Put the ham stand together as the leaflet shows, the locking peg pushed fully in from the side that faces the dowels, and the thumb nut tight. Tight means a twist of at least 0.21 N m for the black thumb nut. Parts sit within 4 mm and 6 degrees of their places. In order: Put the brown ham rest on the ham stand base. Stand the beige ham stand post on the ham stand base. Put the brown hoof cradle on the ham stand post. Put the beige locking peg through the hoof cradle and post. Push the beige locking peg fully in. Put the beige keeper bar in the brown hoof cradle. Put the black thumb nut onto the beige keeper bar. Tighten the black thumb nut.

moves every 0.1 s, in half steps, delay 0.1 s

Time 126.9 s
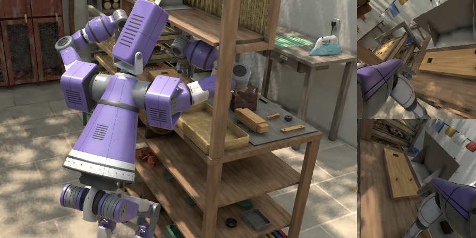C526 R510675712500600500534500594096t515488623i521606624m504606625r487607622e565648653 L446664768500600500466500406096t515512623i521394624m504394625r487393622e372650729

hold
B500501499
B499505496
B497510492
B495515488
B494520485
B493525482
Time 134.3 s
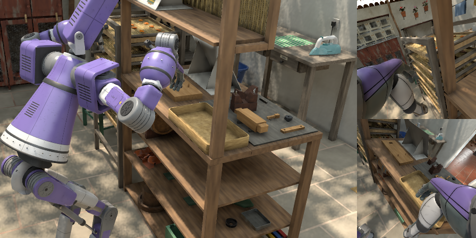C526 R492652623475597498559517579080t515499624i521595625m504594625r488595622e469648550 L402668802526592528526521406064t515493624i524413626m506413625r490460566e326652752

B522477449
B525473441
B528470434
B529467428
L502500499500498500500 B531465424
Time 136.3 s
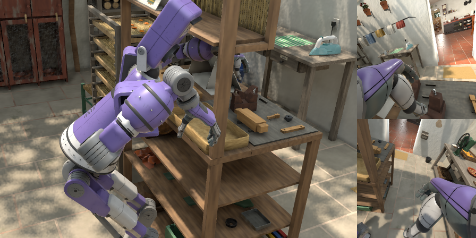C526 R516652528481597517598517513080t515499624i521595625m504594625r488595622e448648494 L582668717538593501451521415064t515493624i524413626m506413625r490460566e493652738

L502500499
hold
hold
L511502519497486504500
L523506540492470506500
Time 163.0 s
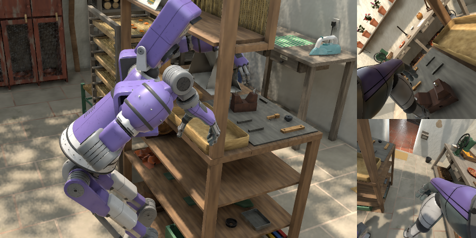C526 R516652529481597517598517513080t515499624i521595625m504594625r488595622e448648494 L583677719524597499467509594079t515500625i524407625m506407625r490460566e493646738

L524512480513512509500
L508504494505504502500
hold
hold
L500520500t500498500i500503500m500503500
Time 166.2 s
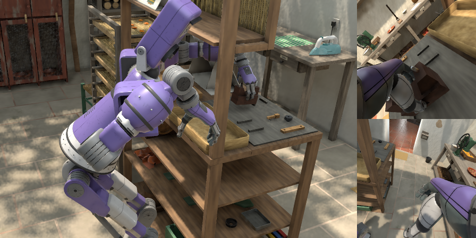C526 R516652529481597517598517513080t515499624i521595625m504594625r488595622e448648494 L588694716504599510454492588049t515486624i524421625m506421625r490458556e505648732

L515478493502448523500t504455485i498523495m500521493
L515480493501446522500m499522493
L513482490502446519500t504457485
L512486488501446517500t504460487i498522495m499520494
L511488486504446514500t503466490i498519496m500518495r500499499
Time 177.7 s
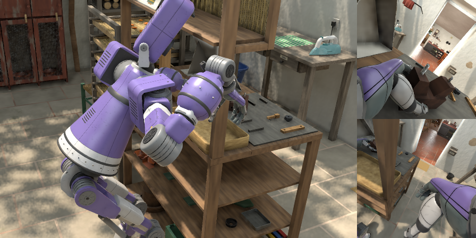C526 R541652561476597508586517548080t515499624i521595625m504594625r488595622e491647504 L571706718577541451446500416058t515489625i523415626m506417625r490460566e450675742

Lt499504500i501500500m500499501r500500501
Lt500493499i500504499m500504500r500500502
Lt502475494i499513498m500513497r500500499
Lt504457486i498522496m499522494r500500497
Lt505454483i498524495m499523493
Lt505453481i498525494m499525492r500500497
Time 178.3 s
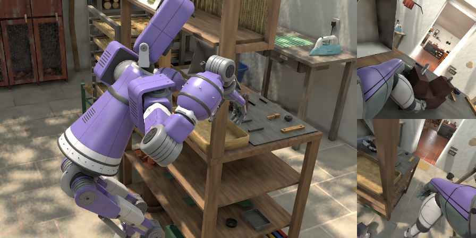C526 R541652561476597508586517548080t515499624i521595625m504594625r488595622e491648504 L571706718577541451446500416048t515483624i524420625m506420625r490460564e450675742

Lt505455483i498524495m500524493r500500497
L500500500t504459486i498522496m500522494
Lt503466490i499519497m500518495r500499497
Lt502476494i499513498m499512497r500500498
Lt500492499i500504499m500504499r500500501
Lt499500500i500499500m500499500
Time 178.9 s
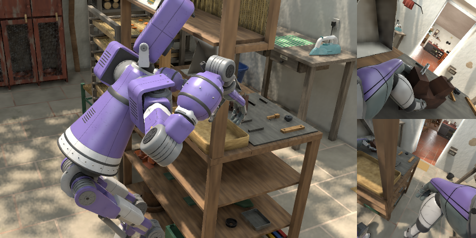C526 R541652561476597508586517548080t515499624i521595625m504594625r488595622e491648504 L571706718577541451446500416048t515484624i524420625m506420625r490459559e450675742

Lt500501500i500499500
Lt500501500i500498500m500498500
Lt500501500i500498500m500498500
Lt500505500i500495500m500495500r500500501
Lt500512499i500490500m500490500r500500502
Lt500514500i500486500m500486500r500500504
Lt500510500i500491500m500491500r500500505
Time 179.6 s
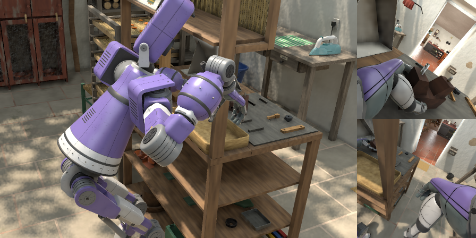C526 R541652561476597508586517548080t515499624i521595625m504594625r488595622e491648504 L571706718577541451446500416063t515491624i524413625m507413625r490459561e450675742

Lt500504500i500497500m500497500r500500504
Li500502500m500502500r500500504
Lr500500503
L494494505i500502500
L483486510
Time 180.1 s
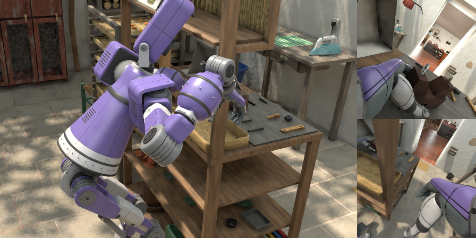C526 R541652561476597508586517548080t515499624i521595625m504594625r488595622e491648504 L571706718577541451446500416079t515500624i524406625m507406625r490460568e450675742

L473476517r500500498
L466470522
L463468524
L464470521
L478480515
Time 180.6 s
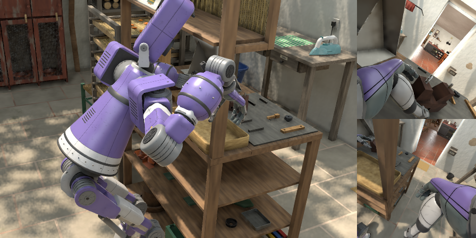C526 R541652561476597509586517548080t515499624i521595625m504594625r488595622e491648504 L563700723577541451447500416079t515500624i524407625m507406625r490460567e442669744

hold
hold
hold
L515510493t500496500i500503500m500503500
L530522484500502500500t500494500i500505500m500505500
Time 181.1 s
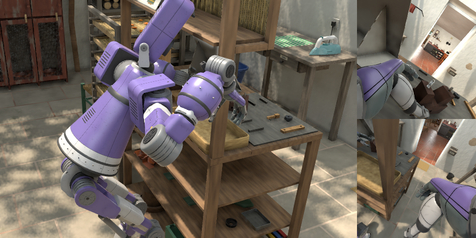C526 R541652561476597508586517548080t515499624i521595625m504594625r488595622e491648504 L561697725577541451446500416079t515500624i524407625m507406625r490460567e439667745

L543536473t500494500i500505500m500505500
L546540472t500495500i500505500m500505500e552532489
L534528478t500494500r500500499
L518516487t501480499i499509500m500509499r500500497
L506506495t500500501i500501500m500501500r500500499
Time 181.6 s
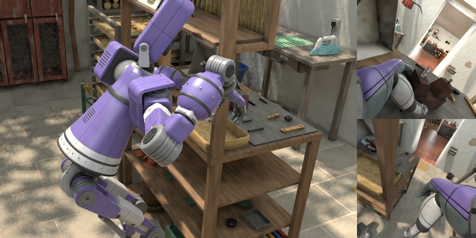C526 R541652561476597508586517548080t515499624i521595625m504594625r488595622e491648504 L570705719577541450445500416064t515492624i524414625m507413625r490460566e450674743

Lt500505500r500500501
Lt499509500i500497500
Lt500498499i500503500m500503500
Lt500492500i500505500m500508500
Lt500495500m500505500
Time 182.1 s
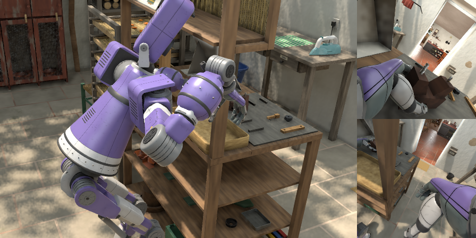C526 R541652561476597508586517548080t515499624i521595625m504594625r488595622e491648504 L571706718577541450446500416061t515491624i524415625m507415625r490460566e451675742

Lt500495500i501500500m499500500
Lt500493499i500503500m500504499
Lt502475495i499513499m500513497r500500497
Lt504460487i498522496m500522493
Lt504455484i498524495m499524493r500500497
Lt504454482i498525494m499525492r500500497
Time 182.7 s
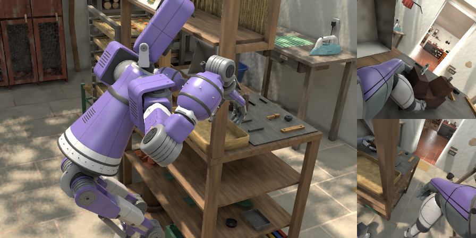C526 R541652561476597508586517548080t515499624i521595625m504594625r488595622e491648504 L571706718577541450446500416048t515483624i524421625m507420625r490460564e451675742

Lt504455483
Lt504459486i498523495m499523493r500500497
Lt503465489i498519496m499519495r500500497
Lt502472493i498515498m499515497
Lt501481496i498511499m499511498r500499497
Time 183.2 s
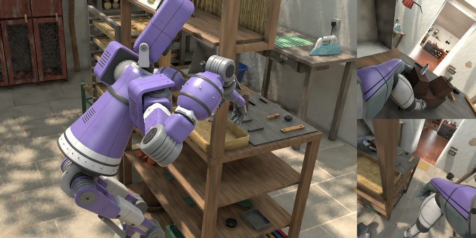C526 R541652561476597508586517548080t515499624i521595625m504594625r488595622e491648504 L571706718577541450446500416048t515483624i524421625m507421625r490459559e451675742

L500494500t501487498i499507499m499508499
L500484500t501489499m500507499r500499498
L500466500t501486498m500508498r500499499
L500452500t502476495i499511498m500512497
L500446500t504463490i499516497m500517495
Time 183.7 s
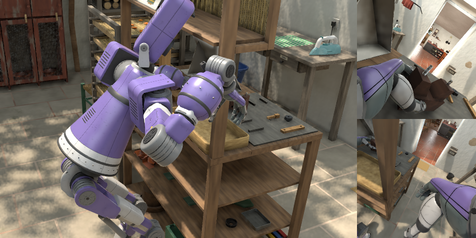C526 R541652561476597508586517548080t515499624i521595625m504594625r488595622e491648504 L571701719577541450446500416049t514486624i524421625m506421625r490458557e450673743

L500452500t505457486i498520496m500521494
L500470500
Li498520496r500499499
Lt505462489i499518497m499519495
Lt504468492i499516498m499516496
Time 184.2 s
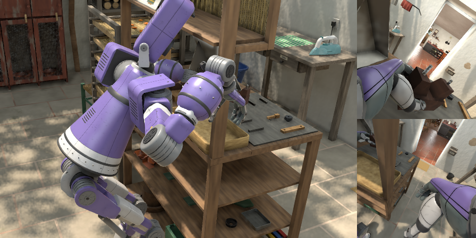C526 R541652561476597508586517548080t515499624i521595625m504594625r488595622e491648504 L571693719577541450446500416048t514484624i523422625m507421625r490457556e450668744

L495496503t503475495i499512499m499513497
L477482522501496502500t503481497i499509499m500510498
L454464543501492502500t503485498i499507499m500508499
L437452560504490503500t503486498i500506499m500507499e430450511
L430448563504490503500t503482497i500508499m500509498e427444505
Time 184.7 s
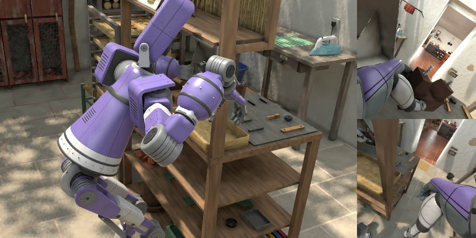C526 R541652561476597508586517548080t515499624i521595625m504594625r488595622e491648504 L565688725578542454449500414049t514485625i523421626m506421626r490457556e445665745

L431448565502490504500t503473494i499512498m500513496r500500501e422454499
L431448565502488504500t504462489i498518496m500519494
L430448563501488502500t504460488i498519496m499520494
L427446565502486499500
L427448565502484499500t505462489m499519495
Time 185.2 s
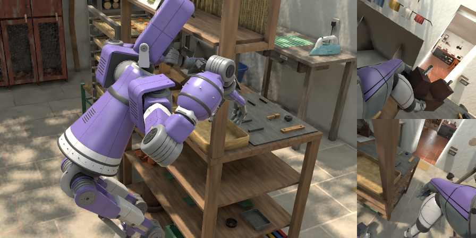C526 R541652561476597509586517548080t515499624i521595625m504594625r488595622e491648504 L546675743582545464459501409048t514484624i523422625m506421625r490457556e424653744

L430448563502484499500t504466490i499516497m500517495
L429448566502482499500t504470493i499514498m500515496
L428450564501480497500t504475495i499512499m500513497r500500499
L427450567500480496500t503478496i499511499m500512498
L429452566500478496500t503480497i499510499m500510498e449494471
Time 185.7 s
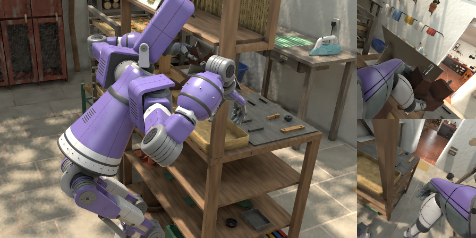C526 R541652561476597509586517548080t515499624i521595625m504594625r488595622e491648504 L526661761587544479475502403048t515485624i523421626m506421626r490457556e406647737

L429456566500476496500t502481497i500509499
L428458569502476495500
L431462570500476496500t502475495i499511498m500511497
L430464572499474494500t503471493i499513497m500514496
L432472576499472494500t503469492i499514497m500515496
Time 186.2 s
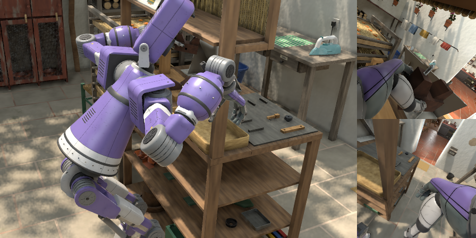C526 R541652561476597509586517548080t515499624i521595625m504594625r488595622e491648504 L507650780591541499497503400049t515485625i523422626m506422626r490457555e394645730

L431478579499470494500t504468492
L435486579499470494500t504467491i499515497m499516495
L436492585499468494500t504468492m499516496e494508496
L441506587497468493500t503469493i499514498m500515496e504510505
L447516584497470493500t503471493m500514496e508508507
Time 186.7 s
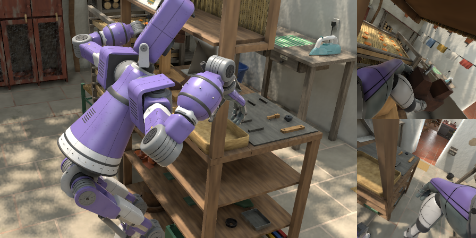C526 R541652561476597509586517548080t515499624i521595625m504594625r488595622e491648504 L489645803590536524525502403048t515485625i524422625m506422625r490457555e391645726

L459520568497476495500t503473494i499512498m500513497e511508510
L471518551498482496500t502475495i499511498m499512497
L488512527499490498500t502477495m500511497
Li499510499
hold
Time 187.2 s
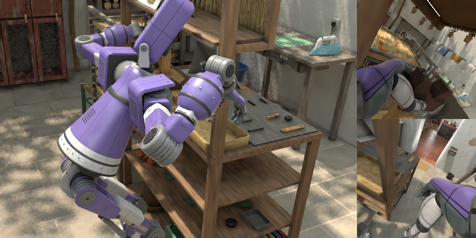C526 R541652561476597508586517548080t515499624i521595625m504594625r488595622e491648504 L481650818587533538540498408049t515485624i524421625m506421625r490457555e393646729

L499498498t503473494i499512498m499513497
Lt503469492i499515497m499515496
Lt503467492m499516496
L497504499503498496500
L496512497507498492500t503468492
L498514496509498491500t503470493i499514498m500515496
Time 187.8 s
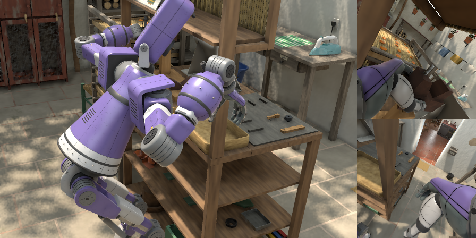C526 R541652561476597508586517548080t515499624i521595625m504594625r488595622e491648504 L480651818587531539541499409048t514485624i524422625m506421625r490457555e393647729

L499512498505500496500t503472493i499513498m500514496
L499508498t503473494m500513497
L499508498t503474494i499512498
L502508499
L500508500
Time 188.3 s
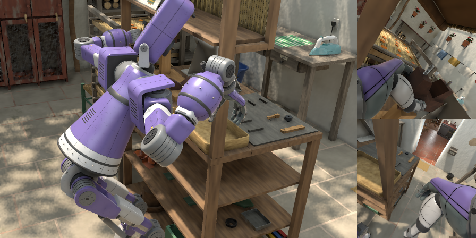C526 R541652561476597508586517548080t515499624i521595625m504594625r488595622e491648504 L480654817587528540541501409048t514485624i524422625m506421625r490457555e392648728

L500506500
hold
hold
hold
L500512500
L500524500
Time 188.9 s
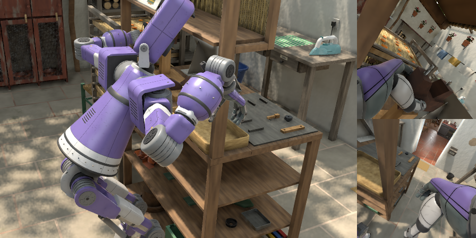C526 R541652561476597508586517548080t515499624i521595625m504594625r488595622e491648504 L480655817587528540541501409048t515485624i524422625m506421625r490457555e392649728

L499530498
L499528498
L500522500
L500512500t502480497i499509499m500510498
Lt501493500i500503500m500503500
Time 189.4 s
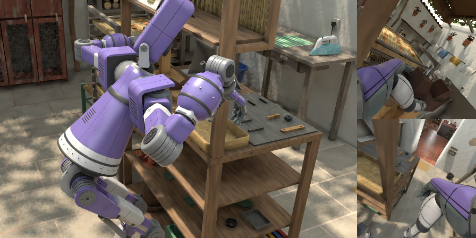C526 R541652561476597508586517548080t515499624i521595625m504594625r488595622e491648504 L480662817587528540541501409048t515485624i524422625m506421625r490457555e392650728

Lt500501500i500499500m500499500
L500498500t500501500i500499500m500499500
Lt500501500i500498500m500498500
Lt500502500i500498500m500498500
Lt500506500i500495500m500495500r500501502
Lt500510500i500490500m500490500r500501504
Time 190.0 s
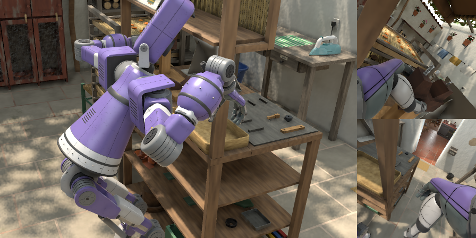C526 R541652561476597508586517548080t515499624i521595625m504594625r488595622e491648504 L480662817587528540541501409054t515488625i524419626m506419626r490457555e392650728

Lt500510500i500490500m500490500r500504507
Lr500502509
hold
Lt500499500i500502500m500503500r500499506
Lt500497500i500504500m500504500r500500502
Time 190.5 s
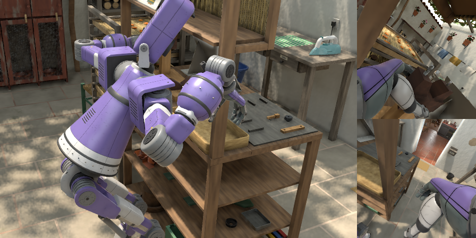C526 R541652561476597508586517548080t515499624i521595625m504594625r488595622e491648504 L480662817587528540541501409076t515499625i524408626m506408626r490460565e392650728

Li500504500m500505500
Lt500497500i500504500m500504500r500500499
Lt500497500i500503500
hold
Lt500497500
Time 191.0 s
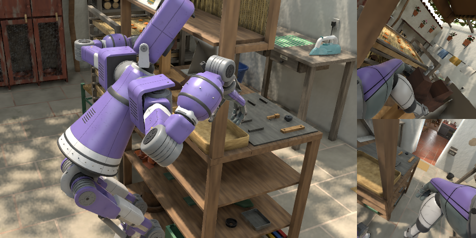C526 R541652561476597508586517548080t515499624i521595625m504594625r488595622e491648504 L480662817587528540541501409065t515494625i524414626m506414626r490460566e392650728

Lt500497500i500502500m500503499
Lt501485499i499508499m500509498r500500497
Lt502473497i499515499m500514497
L499500498t502473496i499513499m500512498
L488500492t501486498i499505500m500504499
L470496488t500502500i500495500m500495500r500500501
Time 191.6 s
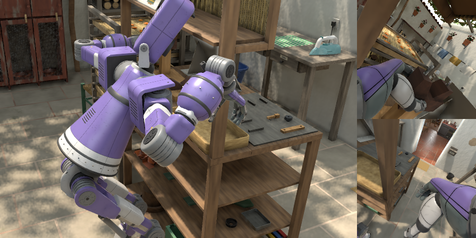C526 R541652561476597508586517548080t515499624i521595625m504594625r488595622e491648504 L480662817587528540541501409049t516484625i524420625m507420625r490460564e391650728

L445492477t499513500i500489500m500489501r500500502
L428490469498500501500t500493499i500504500m500504500
L442492474493500514500t502471494i499517499m499516498r500500499
L469490486488500527500t504452485i498527496m499526494r500500497
L481492487484502541500t499503501i501499500m500499501r500500501
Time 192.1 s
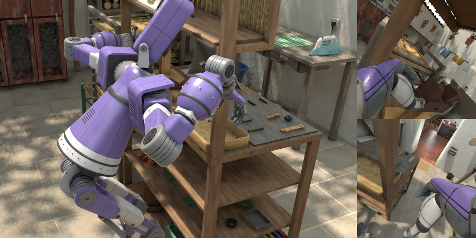C526 R541652561476597509586517548080t515499624i521595625m504594625r488595622e491648504 L466660811585535539542501409029t516470622i523427625m506426624r490460564e382646718

L482494480483508550500t498517505i501496501m500496503e514402487
L484498470485516553500t498523507i501495502m500496503e519408484
L487502462485524553500e520418482
L494510454491534548500i500502500e513442481
L502516446498544543500e502468481
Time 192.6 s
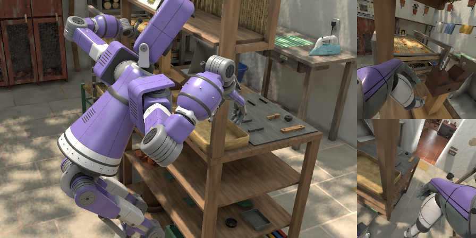C526 R541652561476597508586517548080t515499624i521595625m504594625r488595622e491648504 L461661803564574522528505404034t515477624i523429626m506428625r490460566e386622714

L506524442502550537500e492492484
L510528440505554529500
L513532439508558523500
L517532437508558518500
L518532439509558515500
